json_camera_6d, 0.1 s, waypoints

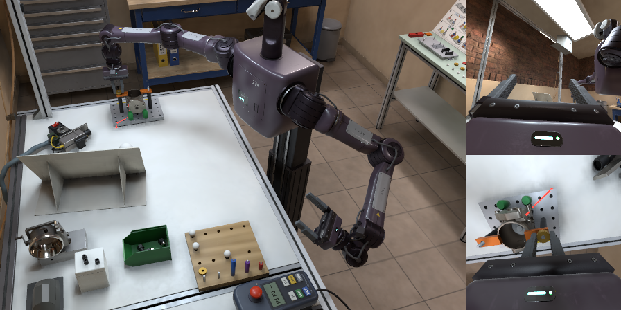R -542 -306 2066, -3 76 65, -97 12 -19, 25. L 216 164 1295, -75 -65 -15, 38 -60 71, 110. Base. Camera 1282, 3 -76 -65
{"right": {"position": [-0.542, -0.306, 2.066], "rotation": [0.227, 0.640, -0.734, -0.973, 0.123, -0.193], "gripper": 0.025}, "left": {"position": [0.216, 0.164, 1.295], "rotation": [0.551, -0.471, -0.689, 0.376, -0.597, 0.709], "gripper": 0.110}, "base": [0.000, 0.000, 0.000]}

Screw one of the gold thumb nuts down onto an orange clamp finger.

{"right": {"position": [-0.541, -0.307, 2.065], "rotation": [0.239, 0.638, -0.732, -0.971, 0.132, -0.201], "gripper": 0.033}, "left": {"position": [0.216, 0.164, 1.295], "rotation": [0.549, -0.471, -0.691, 0.377, -0.599, 0.707], "gripper": 0.110}, "base": [0.000, 0.000, 0.000]}
